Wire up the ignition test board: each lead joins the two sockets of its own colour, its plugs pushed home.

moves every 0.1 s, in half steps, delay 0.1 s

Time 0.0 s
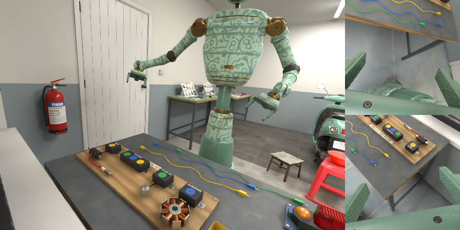C514 R436520534506560420406476475110e496461603 L620545466428566478446465576110e702478527

hold
B502499495
B507497483
B514494466
B520491451
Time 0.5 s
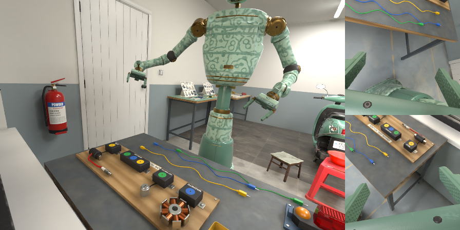C514 R435520538503559420405476478110e496461604 L616545464427565481448465578110e701478524

B525488439
B527486433
B528486431
B527487433
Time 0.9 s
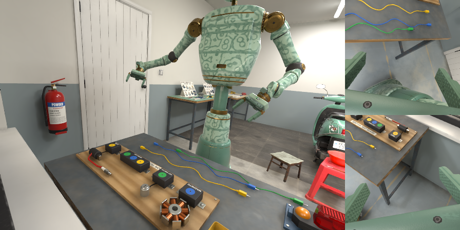C514 R427520560489560421403476496110e499461613 L592545454425566494463465586110e688478501

B524489441
B519491453
B513494469
B506497485
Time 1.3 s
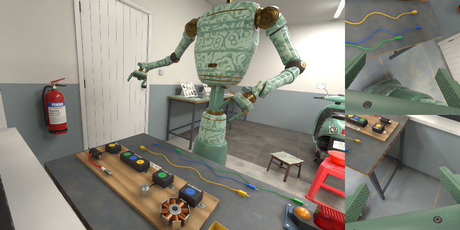C514 R424520580476560423403476511110e504461622 L570545449425566506477465591110e671478478

hold
hold
hold
hold
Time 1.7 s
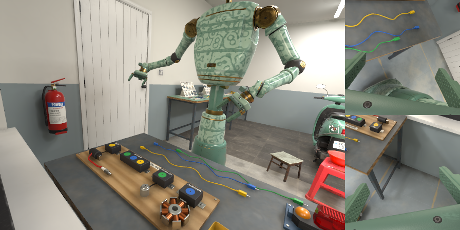C514 R424520582475559424404476513110e505461623 L568545450425565507478465591110e668478475

hold
hold
hold
hold
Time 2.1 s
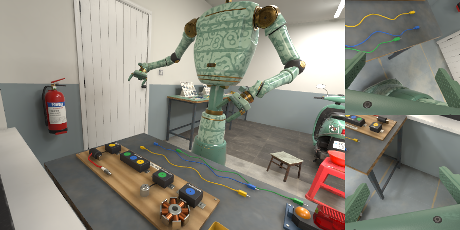C514 R424520582475560424404476513110e505461623 L568545449425566507478465591110e668478475

hold
hold
E505494
E522475
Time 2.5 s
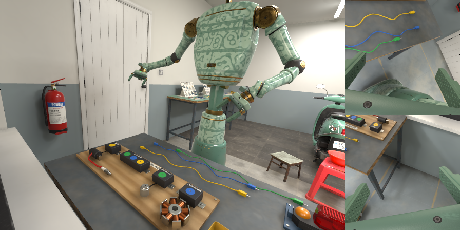C514 R424520582475560424404476513110e505461623 L568545449425566507478465591110e668478475

E541454
E550444
E540455
hold
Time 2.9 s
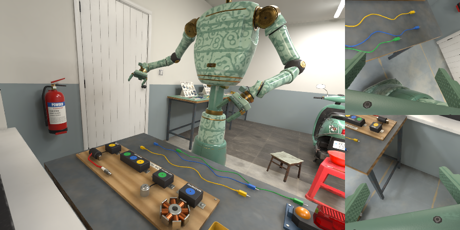C514 R424520582475560424404476513110e505461623 L568545449425566507478465591110e668478475

hold
hold
hold
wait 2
R503492487492504499500 L492484512509498505500
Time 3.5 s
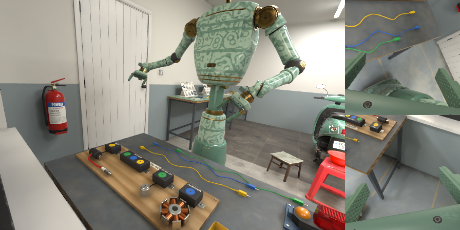C514 R424520582475560424404476513110e505461623 L568545449425566507478465591110e668478475

R505484475482508500497 L482466525520496512495
R508472460469516500500 L471444537531494521500
R508460450459520500496 L462424545540492529496
R509454448455522499500 L461414540544488531500
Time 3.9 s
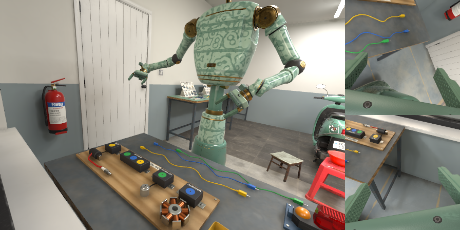C514 R425517577471550418405479521107e509465622 L564539454419558513479452585105e669478476

R509450454455522499500 L462414529547484531496
R508448460455522496500 L465420514544480531500
R508446465455522493495 L469430497543476530497
R505448472455522490500 L475446479540470527500e473518559
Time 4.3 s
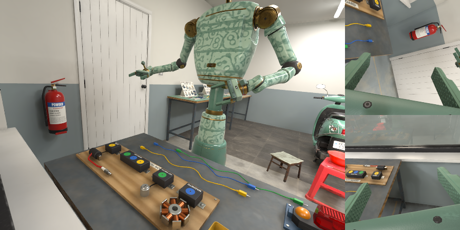C514 R426507567457523412409491542105e519474616 L557521461407533519485423563097e668479483

R505452475456522487497 L480462467540466524496e469520562
R502456475455518483500 L484480459541464518500e465518558
R500462474457516479500 L489496452540462514497
R494466474458512475500 L494510448540460511500
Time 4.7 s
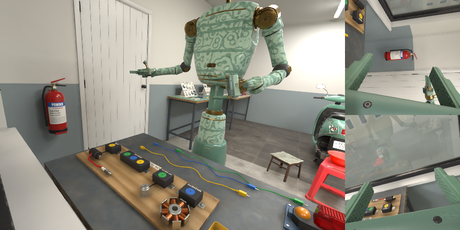C514 R427497562445500416417515554097e528481608 L552513455401513503489407534090e662483494

R491472471459510472495 L496522451540460508497
R486478465462506469500 L499532454542460507500
R484484459465502467497 L498536457542462507497
R482488453467498463500 L495540463544464506500
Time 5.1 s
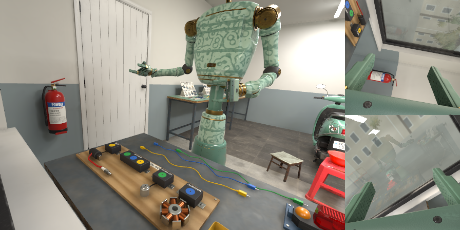C514 R426491555438488423428547551092e531484601 L551517444403509478490400501084e654486504

R479494447470496460500 L492542465545466507497
R479496440471494459500 L487538469546468509500
R479498434473492458495e468502490 L480532473546472511496
R480500426477490457500 L467522476547476516500
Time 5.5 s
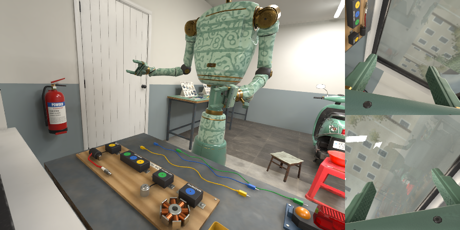C514 R421489544436488424444575535089e527485599 L549525437410514459500406467078e644488508

R481500417480488457497 L453506474548480520495
R486500408481486456500 L439482473549488525500
R491500401483484454496 L424458474547496529495
R500500393487484453500 L415432479544506531500
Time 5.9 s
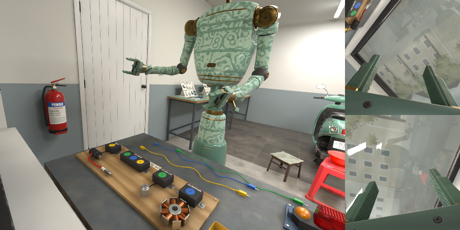C514 R417489527440495420469594517081e517484598 L540526431414517452519424438069e638490502

R509502389492484452496 L413412486542516532494
R521502384495484453500 L431414498543524521500
R533502387499484454493 L459434503544528506494
R548504398501484457500 L504480489537518485500
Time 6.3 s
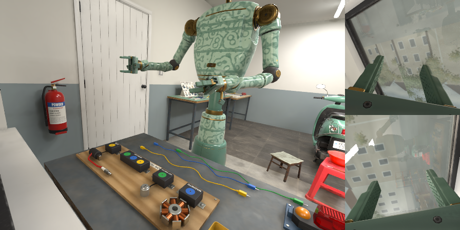C514 R419489504450507414501600507073e499477600 L522510428407512465526452416058e640489472

R558506413504486461493 L537518469529506469496
R566508430508492462500e388390481 L555540454521496459500
R568516447515500464500e409404469 L561546442511488457500e510416409
R569524451519504466494 L563548435504484458500e502430433
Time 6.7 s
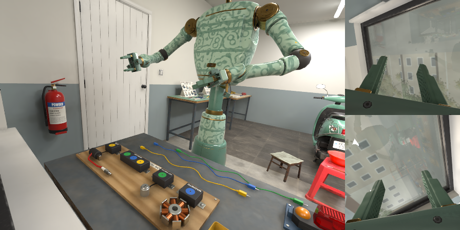C514 R430490483462520410529595509059e475457598 L527511423410535474515469406048e646470440

R574532442524506470500 L569548430500482453500
R578538431532506473495 L574546423496482449495
R576550429542504478500 L574544423494482445500
R569556433548500483497 L571538429493484444500
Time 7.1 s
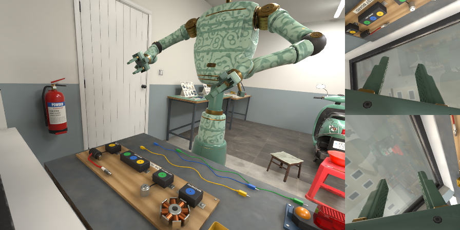C514 R445496471464543417550584522048e464449585 L541521408430562464516464408043e645457428

R558556442551500489500 L564528436493488444500
R547552453552500494497 L558518444494494443495
R538546464551502496500 L553508454496498441500
R531538475551502499497 L546500462498502442500
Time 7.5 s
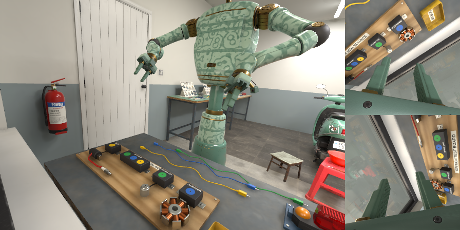C514 R457508459468572438556567549042e462448561 L555527394463581455508454411038e640451422

R526530484551504502500 L537490469503508443500
R521522491551506502497 L531482477505512444496e446474482
R519512495551506505500 L521472485507516445500
R517504499551506505500 L514464489511520447500
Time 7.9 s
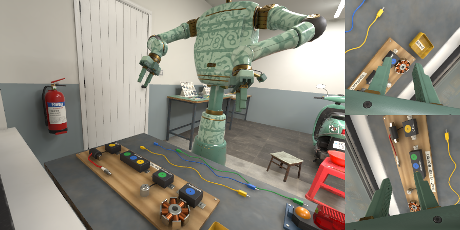C514 R462515454467589469557546568036e467447540 L564526386497590456485456411034e631446418

R518492503550506508500 L508456494515522449500
R519482508550506508495 L503450497516524450497
R523472509550506508500 L496444501520528452500
R525464511549506509500 L491442502521528457500
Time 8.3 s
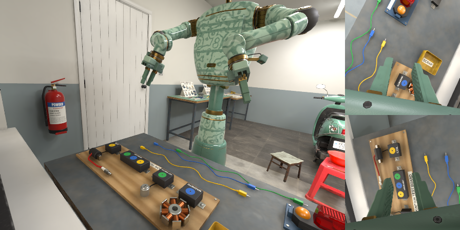C514 R466514454462592504558521579031e476444522 L567517384525589462458475413031e620441416

R522464508538504508500 L490454503517524468500
R515472506525502505500 L493468504512516480500
R508484504513500503500 L497484503507508489500
hold
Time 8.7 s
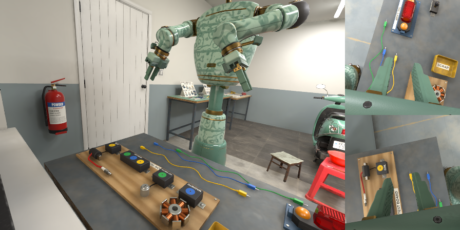C514 R470507456458586530560502580031e487441509 L566508384540586468441498420031e611437416

L500500503
hold
hold
hold
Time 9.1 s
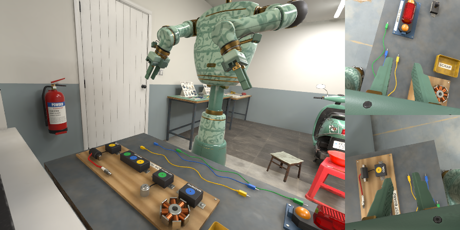C514 R470507456457585531560500580031e488441508 L566507384542585468440500420031e610436416

R501500502
R501506502e502506499 L501506502e500506500
R500514500e502516499 L500514500e500516500
R500522500e502528499 L500522500e500526500
R500530500e500536500 L500528500e500534500
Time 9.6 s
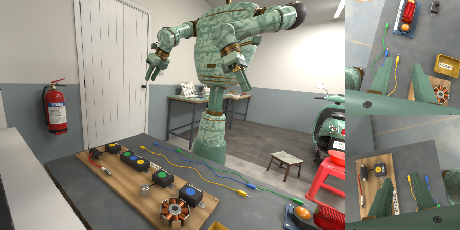C514 R471509456457585531560500580031e488442508 L566509384541585468440500420031e610438417

R500536503e500542500 L501534502e502542499
R500542503e503548500 L501542502e501546502
R500546500e506548501 L500546500e498546501
R501546502e504546499 L500546500e498546501
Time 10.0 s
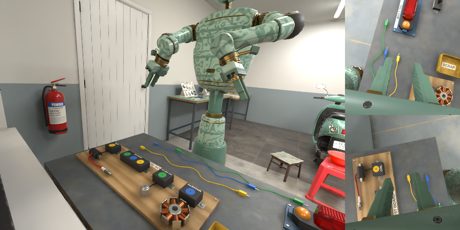C514 R470517456458585531560500580031e488451509 L566517384541585468440500420031e610446417

R500540500e502542499 L501540502e500542500
R500534500e499538498 L500534503e502538499
R501534502e497540500 L498534501e500538497
R500538503e497544500 L500538500e500542497
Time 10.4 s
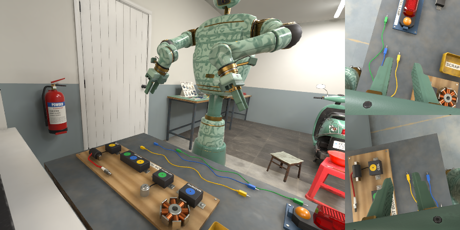C514 R471526456457585531560500580031e489460509 L566526384541585468440500420031e610455417

R500542503e500546500 L500542500e502544499
R500536500e499542498 L501536502e502540499
R500534500e499540498 L501534502e500538497
R501536502e499540498 L501536502e500538497
